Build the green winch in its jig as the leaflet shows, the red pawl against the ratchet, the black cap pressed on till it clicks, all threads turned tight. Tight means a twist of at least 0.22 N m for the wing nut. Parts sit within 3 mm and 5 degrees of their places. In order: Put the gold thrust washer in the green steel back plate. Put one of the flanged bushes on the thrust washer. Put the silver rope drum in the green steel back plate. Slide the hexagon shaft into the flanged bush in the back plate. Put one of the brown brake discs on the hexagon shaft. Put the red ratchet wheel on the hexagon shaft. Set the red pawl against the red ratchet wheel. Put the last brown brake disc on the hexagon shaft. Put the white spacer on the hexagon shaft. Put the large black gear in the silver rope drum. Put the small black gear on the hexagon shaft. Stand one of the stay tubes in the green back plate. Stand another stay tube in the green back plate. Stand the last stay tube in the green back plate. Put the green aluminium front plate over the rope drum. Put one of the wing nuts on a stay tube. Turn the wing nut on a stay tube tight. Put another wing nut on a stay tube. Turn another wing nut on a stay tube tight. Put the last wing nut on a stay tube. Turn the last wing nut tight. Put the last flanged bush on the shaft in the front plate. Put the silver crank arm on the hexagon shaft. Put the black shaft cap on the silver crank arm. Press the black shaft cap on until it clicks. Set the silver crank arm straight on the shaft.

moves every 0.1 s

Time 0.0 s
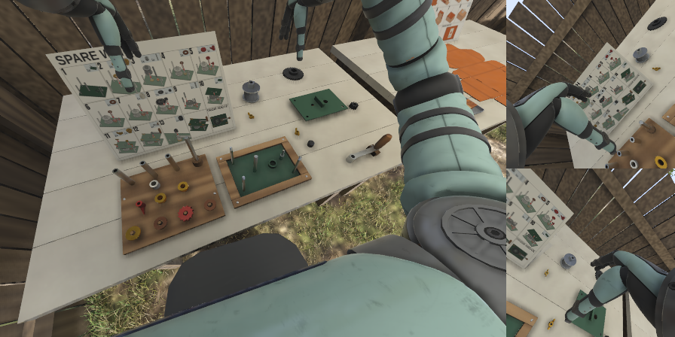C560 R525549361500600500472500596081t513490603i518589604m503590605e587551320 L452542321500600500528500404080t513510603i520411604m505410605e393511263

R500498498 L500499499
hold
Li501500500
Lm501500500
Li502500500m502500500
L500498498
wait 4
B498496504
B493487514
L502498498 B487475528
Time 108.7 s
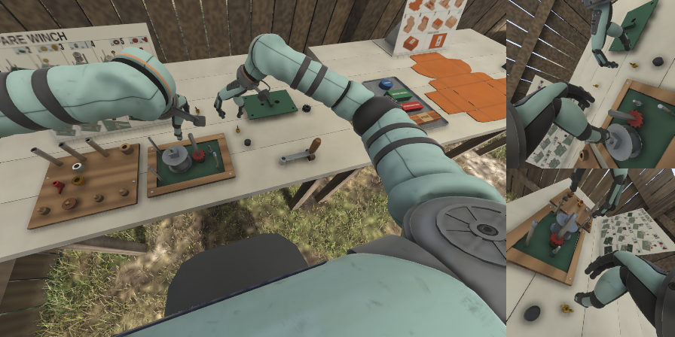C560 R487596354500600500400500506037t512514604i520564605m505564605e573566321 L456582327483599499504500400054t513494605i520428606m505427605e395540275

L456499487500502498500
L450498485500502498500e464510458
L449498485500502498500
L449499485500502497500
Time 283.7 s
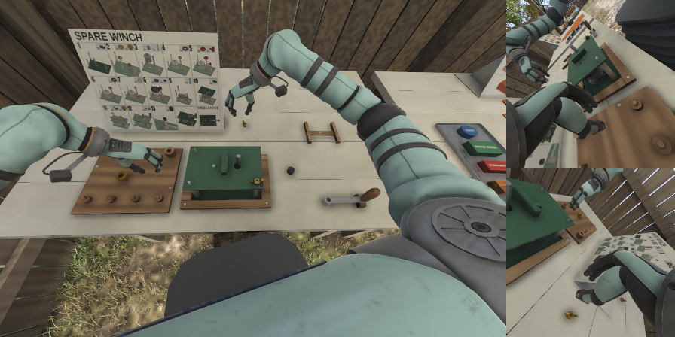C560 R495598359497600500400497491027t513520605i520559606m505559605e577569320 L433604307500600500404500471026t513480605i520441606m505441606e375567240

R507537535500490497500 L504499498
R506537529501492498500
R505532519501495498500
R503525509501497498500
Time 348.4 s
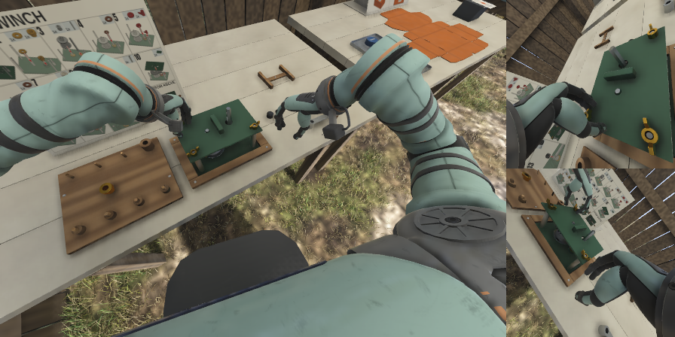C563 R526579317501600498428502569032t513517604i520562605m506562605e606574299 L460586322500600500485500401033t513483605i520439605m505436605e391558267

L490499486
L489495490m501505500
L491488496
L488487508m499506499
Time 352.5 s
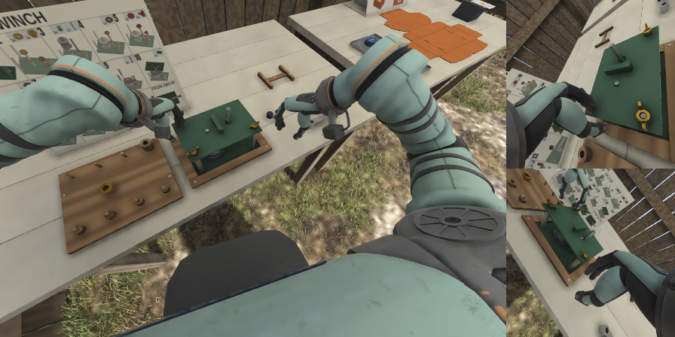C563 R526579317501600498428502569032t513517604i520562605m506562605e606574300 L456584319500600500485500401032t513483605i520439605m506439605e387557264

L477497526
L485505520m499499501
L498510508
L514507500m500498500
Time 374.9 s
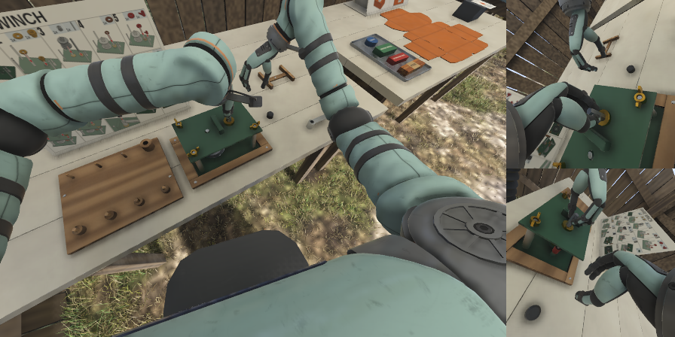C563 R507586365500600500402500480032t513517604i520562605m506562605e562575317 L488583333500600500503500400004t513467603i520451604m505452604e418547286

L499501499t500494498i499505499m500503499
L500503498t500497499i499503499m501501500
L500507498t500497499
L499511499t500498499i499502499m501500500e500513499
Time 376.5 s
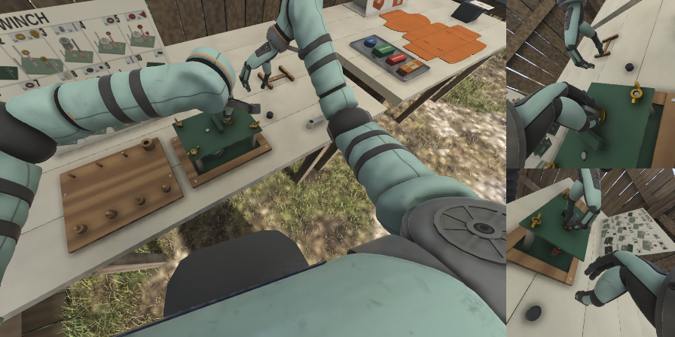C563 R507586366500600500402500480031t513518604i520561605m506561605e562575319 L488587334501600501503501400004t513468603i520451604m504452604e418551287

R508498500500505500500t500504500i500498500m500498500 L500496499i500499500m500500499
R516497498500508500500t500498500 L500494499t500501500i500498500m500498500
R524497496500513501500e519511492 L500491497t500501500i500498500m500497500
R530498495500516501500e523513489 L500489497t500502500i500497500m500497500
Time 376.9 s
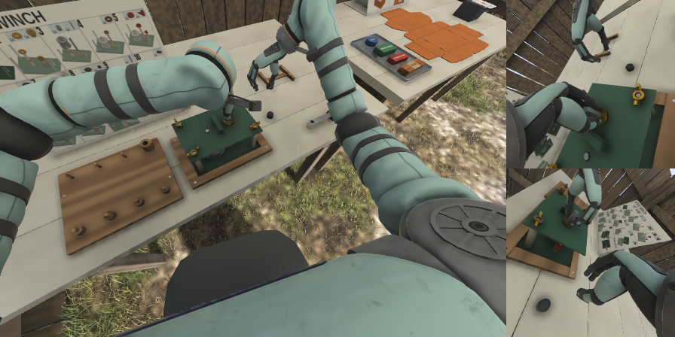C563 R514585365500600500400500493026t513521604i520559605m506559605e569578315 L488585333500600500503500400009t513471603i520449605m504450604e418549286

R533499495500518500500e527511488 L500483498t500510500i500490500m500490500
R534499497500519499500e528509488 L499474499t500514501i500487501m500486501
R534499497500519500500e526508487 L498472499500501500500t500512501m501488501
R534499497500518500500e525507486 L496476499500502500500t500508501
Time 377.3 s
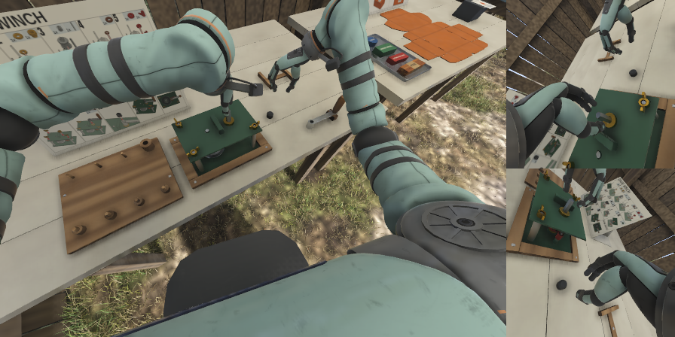C563 R529586364500600500402499521027t513520604i520559605m506559605e582583309 L488576333500600500502500400033t513483604i520437605m505438605e418543286

R534499497500518500500e524506486 L489483499500504500500
R533499496499519500500e523505486 L481491499500507500500
R533498496499519500500e522504486 L473497499500511500500
R533498497500518499500e520503485 L465499500500515500500
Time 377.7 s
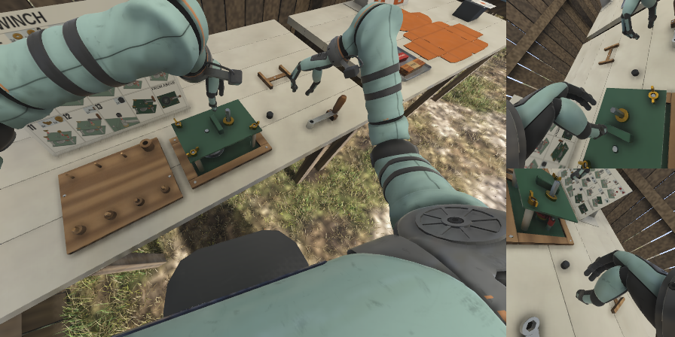C563 R544586363499600500413499549027t513520604i520559605m506559605e593585302 L480571333500600500491500400038t512486605i520435606m505435605e410544283

R533499497500518499500e519503484 L460499500500517500500
R534499496500519500500e519502484 L459499500500517500500
R534501496500519500500e517504484 L460499499500517500500
R534504497500518499500e513505484 L460499500500518500500
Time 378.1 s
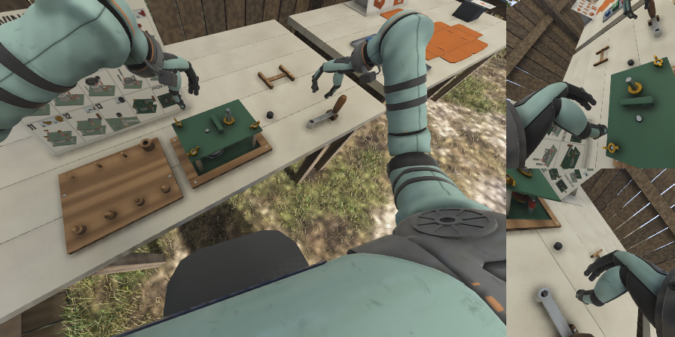C563 R560586362499600500430499571027t513520604i520559605m506559605e602587295 L463571334501600500466500406039t512487605i520435606m505435605e396551273

R530513497500516499500 L460499501500517501500
R524524497500514500500 L461499500500516501500
R517530498500510500500 L467499499500514500500
R510528499500506499500e492520487 L475499500500511500500
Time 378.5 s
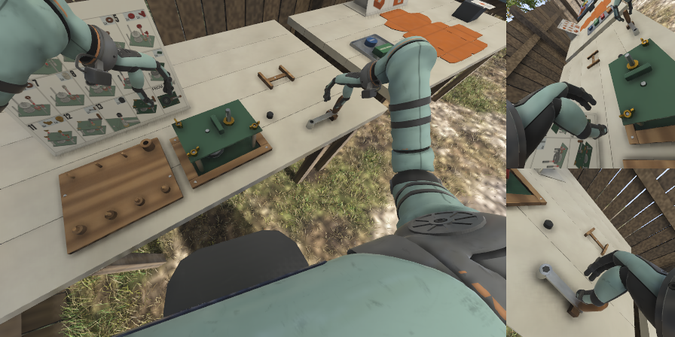C563 R571596362499600500446499584027t513520604i520559605m506559605e604593286 L447572334500600500444500417039t512487605i520435606m505435605e388555265

R504521499e491515492 L483499500500508500500
R501512499e494509496 L491499499
R500505498 L497499499500501501500
L499499499
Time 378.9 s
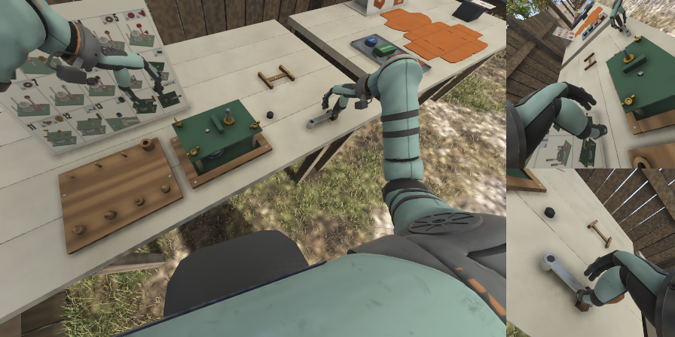C563 R572603361500600500448500586027t513520604i520559605m506559605e602598283 L442572334500600500438500422039t512487605i520435606m505435605e386556263

hold
hold
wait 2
R498498499
hold
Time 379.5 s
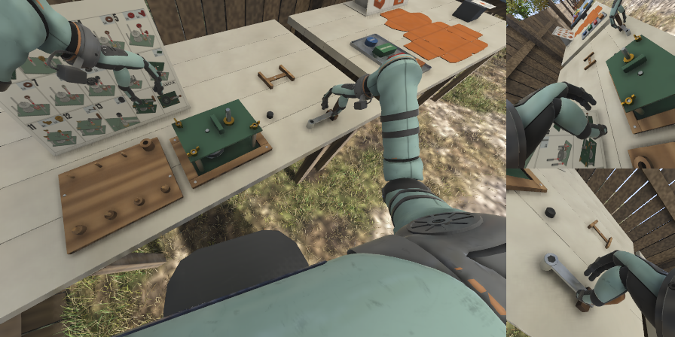C563 R572603361500600500448500585027t513520604i520559605m506559605e602598283 L442572334500600500438500421039t512487605i520435606m505435605e386556263

hold
hold
R501499499500502500500
R502500499500504500500
R502505498500504500500
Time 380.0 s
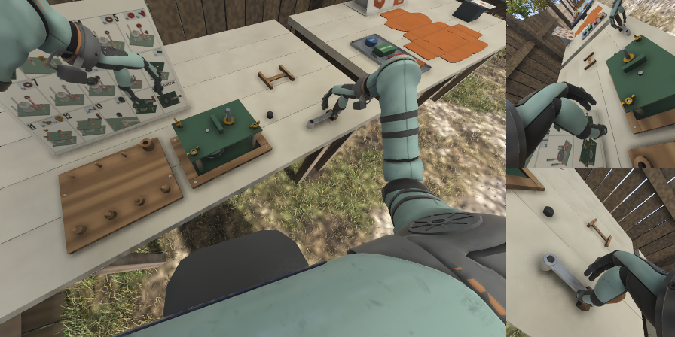C563 R572603361500600500451500587027t513520604i520559605m506559605e602598283 L442572334500600500438500421039t512487605i520435606m505435605e386556263

R501510498
R500509499500501500500
R500506499
hold
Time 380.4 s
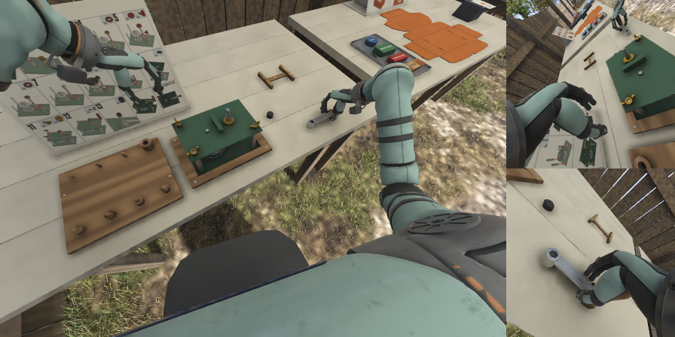C563 R572607361500600500453500588027t513520604i520559605m506559605e601600281 L442572334500600500438500421039t512487605i520435606m505435605e386556263

R500500499
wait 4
R500498499
hold
hold
Rt500502500i500498500m500497500
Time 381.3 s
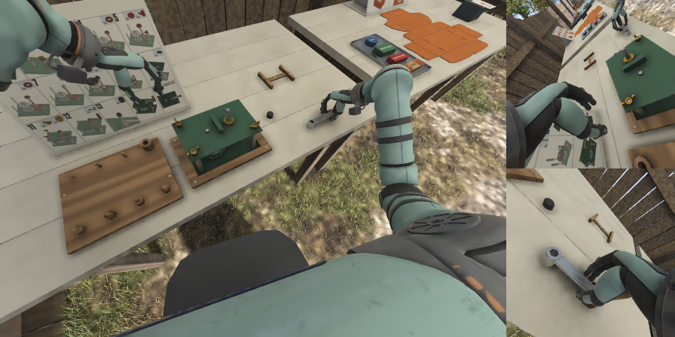C563 R573608361500600500453500588027t513520604i520559605m506559605e601600281 L442572334500600500438500421039t512487605i520435606m505435605e386556263

Rt500504500i500495500m500495500
Rm500495500
Rt500503500i500495500m500495500
Rt500503500i500495500m500495500
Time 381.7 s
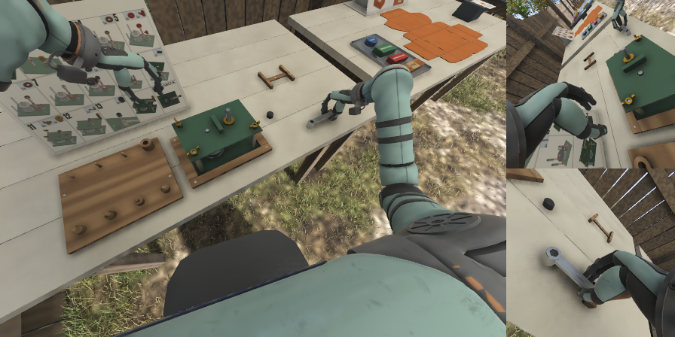C563 R573608361500600500453500588018t513523604i520554605m506553606e601600281 L442572334500600500438500421039t512487605i520435606m505435605e386556263

Rt500503500i500495500m500494500
R500498499t500498501i500495500m500500499
Rt500503500i500499500m500498499
Rt501509498i500498499m499497498
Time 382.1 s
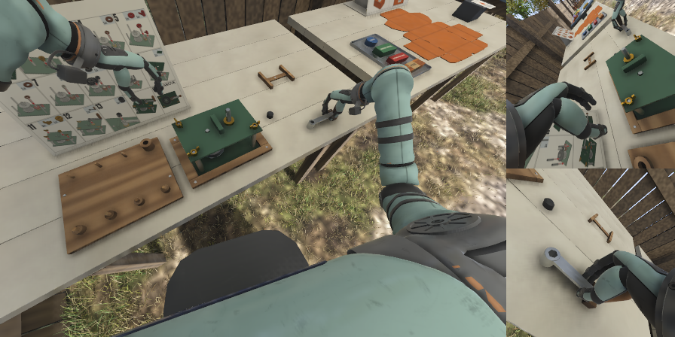C563 R573608361500600500453500588016t513523605i520551606m506551605e601600281 L442572335500600500438500421039t512487605i520435606m505435605e386556263

Rt501515496i499496498m499494498
Ri499495498
Rt501514496i499493498m500492497
hold
hold
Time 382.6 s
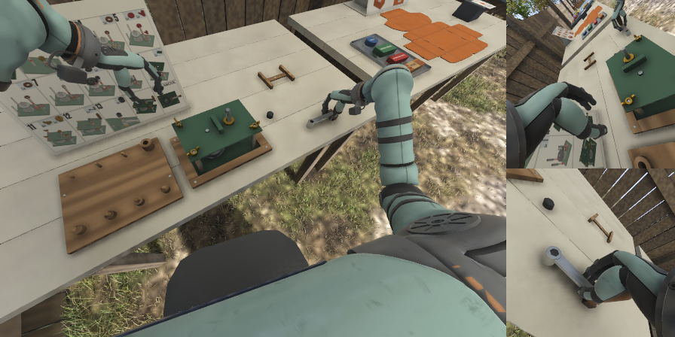C563 R573608361500600500453500588013t513525605i520551605m505550605e601600281 L442572334500600500438500421039t512487605i520435606m505435605e386556263

R500496499
R499492499
R498482499
R497471498e504487512
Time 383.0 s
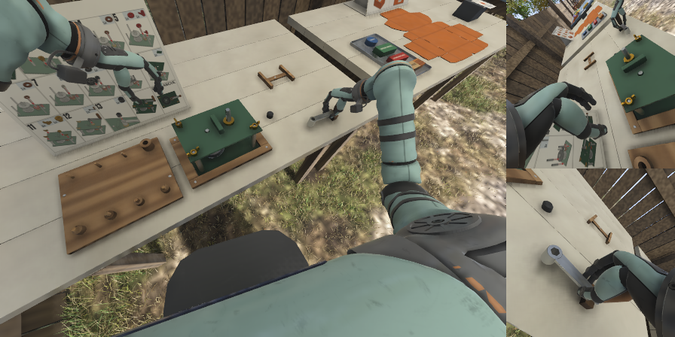C563 R572604361500600500453500588013t513525605i520550605m506550605e602598282 L442572334500600500438500421039t512487605i520435606m505435605e386556263

R492462496e505482516
R485457495
R477456494
R470456492
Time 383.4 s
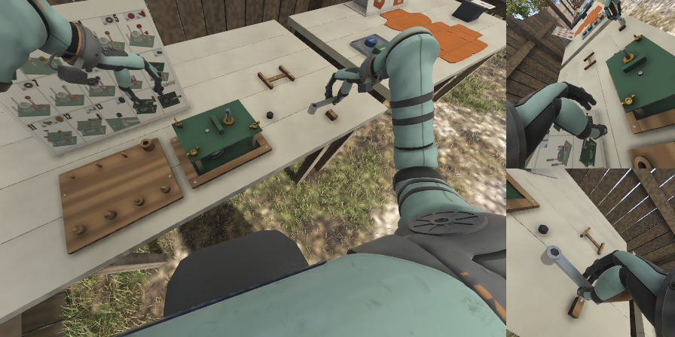C563 R566588360500600500453500588013t513525605i520550605m506550605e606588289 L442572335500600500438500421039t512487605i520435606m505435605e386556263

R466458490e500471524
R463461489500499500500
R460467489
R459473489e488476523
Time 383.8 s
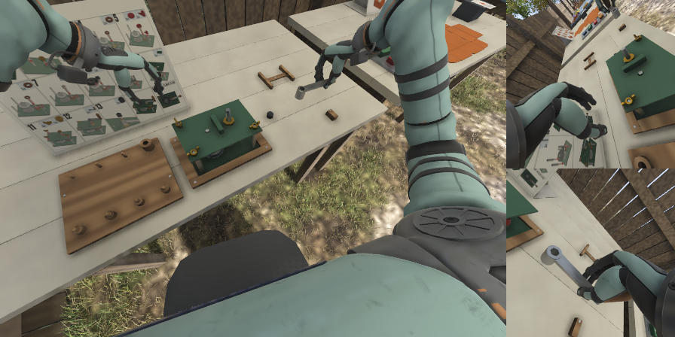C563 R550572356501600500452500588013t513525605i520550605m506550605e606574300 L442572334500600500438500421039t512487605i520435606m505435605e386556263

R458482489500499501500e483484522
R457490489e480489520
R457495488e478493518
R458497488e475495518
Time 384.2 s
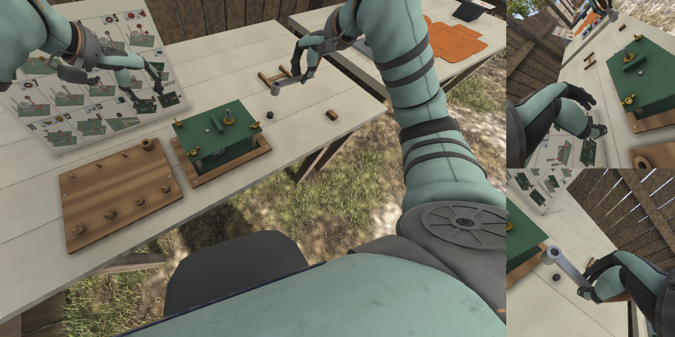C563 R532567351501600500452500588013t513525605i520550605m506550605e598568308 L442572335500600500438500421039t512487605i520435606m505435605e387556263

R459498489500499501500e473496517
R459498489e472496516
R462497489e472495515
R466497490e473497513
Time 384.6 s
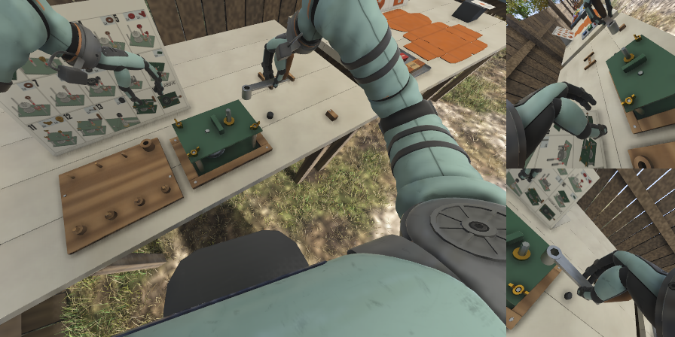C563 R514567347500600500451500587013t513525605i520550605m506550605e586565315 L442572334500600500438500421039t512487605i520435606m505435605e387556263

R473497492e478498509
R480498494
R488499495
R494500497
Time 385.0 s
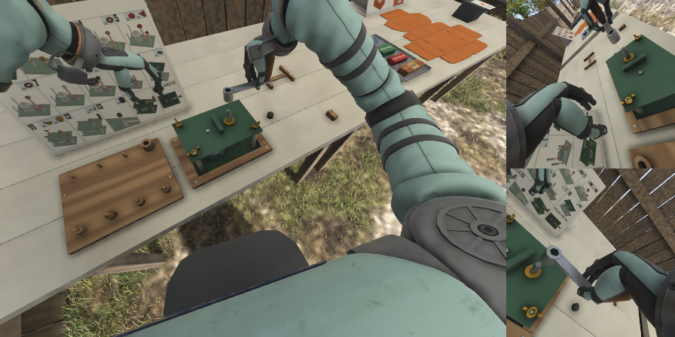C563 R505567345500600500451500587013t513525605i520550605m506550605e579563318 L442572334500600500438500421039t512487605i520435606m505435605e387556263

R498504498500499500500
R500509499
R501508499
R501504499
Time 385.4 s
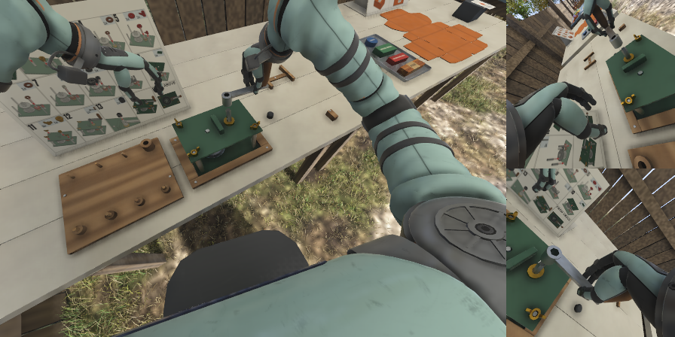C563 R504571345500600500450500587013t513525605i520550605m506550605e579566318 L442572334500600500438500421039t512487605i520435606m505435605e387556263

hold
R500499498
hold
hold
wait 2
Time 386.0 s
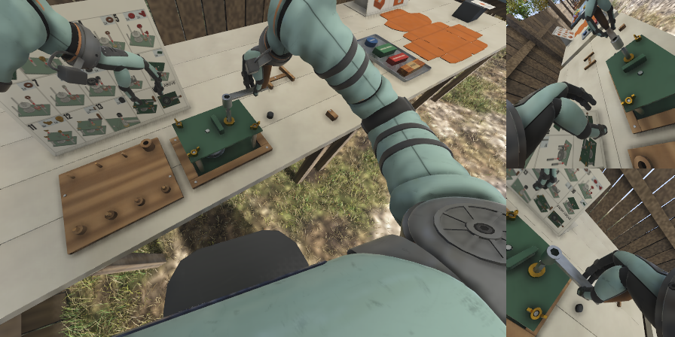C563 R504572345500600500450500587013t513525605i520550605m506550605e579567318 L442572334500600500438500421039t512487605i520435606m505435605e387556263

hold
R501498499
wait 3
R499499497502497498500
R498501496503495496500
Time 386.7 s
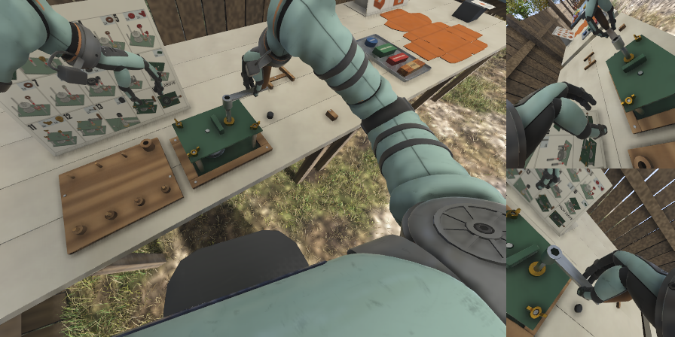C563 R504572344502600501448500585013t513525605i520550605m506550605e579567317 L442572334500600500438500421039t512487605i520435606m505435605e387556263

R499502497
R500502498501499499500
R500502498
R500503498
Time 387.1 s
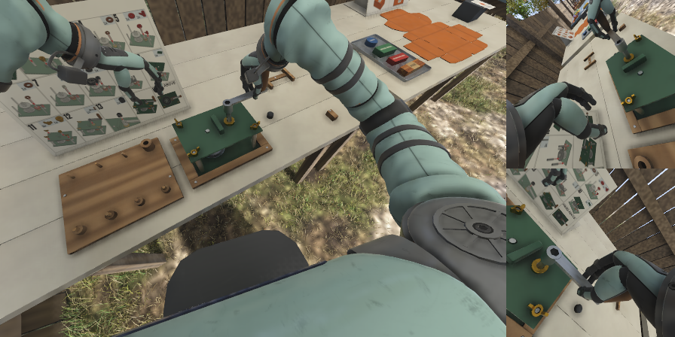C563 R504574344504600503446500584013t513525605i520550605m506550605e579568317 L442572334500600500438500421039t512487605i520435606m505435605e387556263

hold
R500499499
hold
hold
R501502499
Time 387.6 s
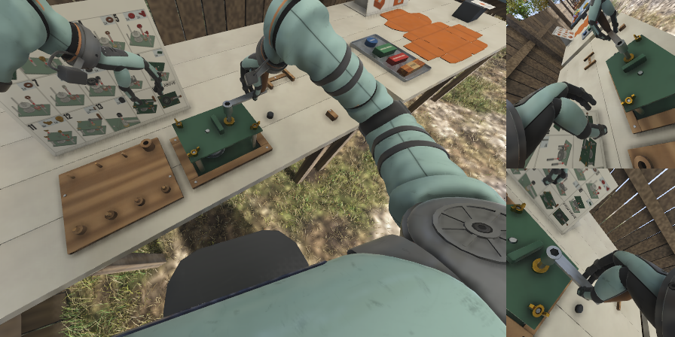C563 R504575344504600503446500584013t513525605i520550605m506550605e579569317 L442572334500600500438500421039t512487605i520435606m505435605e387556263

R501506498e498512497
R500511498499500501500
R500515499
R500512498
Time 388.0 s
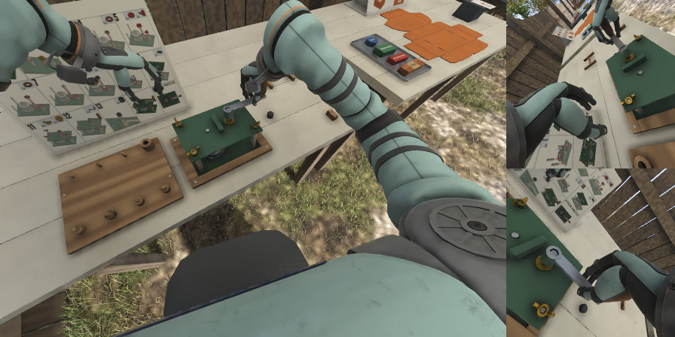C563 R504580344503600502446500584013t513525605i520550605m506550605e579574315 L442572334500600500438500421039t512487605i520435606m505435605e387556263

R501506498500501500500
hold
R500499499
hold
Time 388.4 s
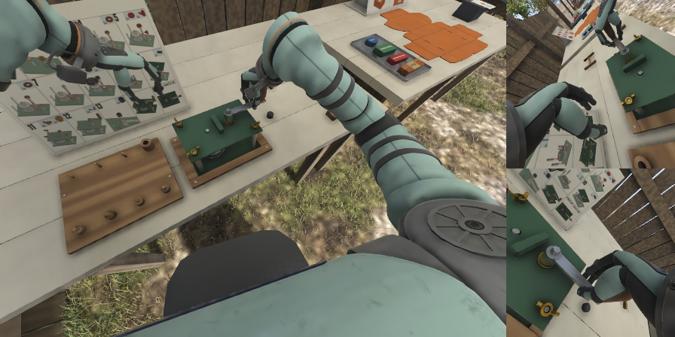C563 R504582344503600502447500585013t513525605i520550605m506550605e579576314 L442572334500600500438500421039t512487605i520435606m505435605e387556263

hold
hold
R500498498501500500500
R500498498501500499500
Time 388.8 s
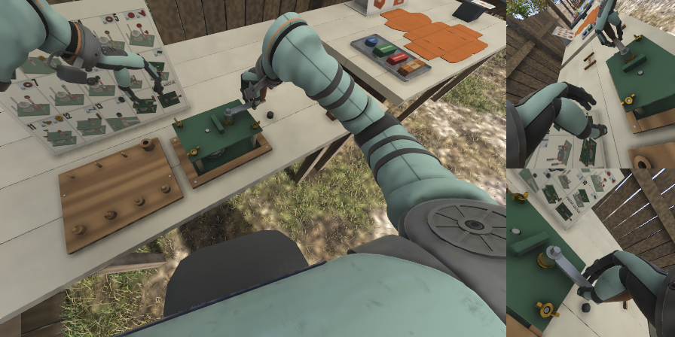C563 R504582344503600502447500585013t513525605i520550605m506550605e579576314 L442572334500600500438500421039t512487605i520435606m505435605e387556263

R500498498501500499500
R500498499501500499500
R500498499501500499500
hold
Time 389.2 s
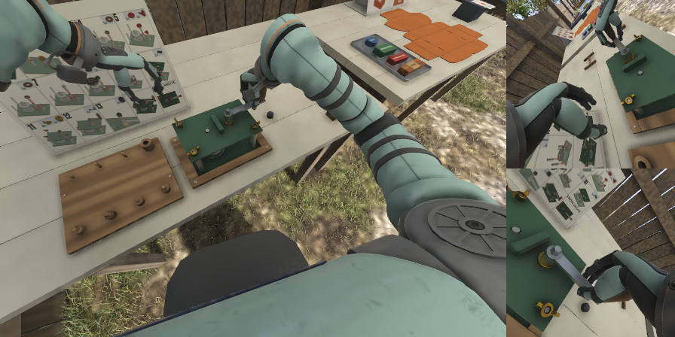C563 R504583344505600503447500585013t513525605i520550605m506550605e578575314 L442572334500600500438500421039t512487605i520435606m505435605e387556263

hold
Rt500508498i499497499m500497499
Rt501500500i500499500m500499500
Rt500499500i500501500m500501500
